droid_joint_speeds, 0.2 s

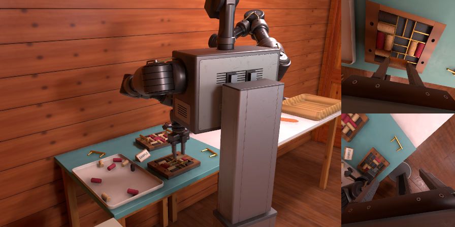R joints 120 26 -113 137 -65 12 -146, 380 -181 352, 0 0 -100, -27 -96 0, 110. L joints 76 1 -113 100 -69 -17 24, 382 26 86, -1 0 -100, 27 -96 0, 47. Torso joints 915. Base. Camera -851 641 766, 86 -40 -32, -43 -90 -1

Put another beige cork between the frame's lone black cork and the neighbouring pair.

[0.00, -0.02, 0.00, 0.00, 0.00, 0.00, 0.01, 0.00, -0.07, -0.32, 0.02, -0.52, 0.03, 0.14, -0.19, 0.66, 0.000, 0.000, 0.000, 0.00]
